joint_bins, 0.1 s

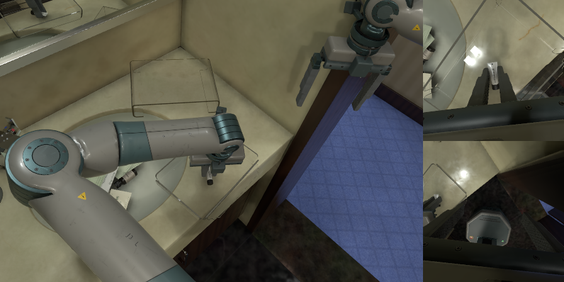R joints 123 8 -97 73 -58 98 -115, 602 22 1069, 0 0 -100, 0 -100 0, 128. L joints 119 53 -120 126 88 -72 78, 536 282 821, 21 3 -98, 13 -99 0, 18. Torso joints 521. Camera 79 358 1614, 58 -8 -81, 1 -99 11

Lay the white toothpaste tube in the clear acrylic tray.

128 128 128 128 128 128 128 255 128 128 128 128 128 128 128 28 128
